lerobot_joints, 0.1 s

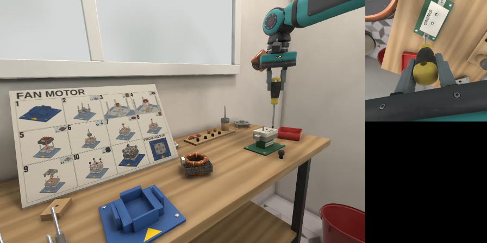R joints 0 -13 105 0 88 42, 521 1 230, -1 -1 -100, 67 75 -1, 32. Camera 72 581 262, 90 -38 -22, -40 -91 -5
{"j1.pos": -0.2, "j2.pos": -13.0, "j3.pos": 105.1, "j4.pos": -0.3, "j5.pos": 88.1, "j6.pos": 42.1, "grip.pos": 29}

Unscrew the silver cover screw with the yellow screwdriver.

{"j1.pos": -0.3, "j2.pos": -13.1, "j3.pos": 105.4, "j4.pos": 0.0, "j5.pos": 87.7, "j6.pos": 9.1, "grip.pos": 20}
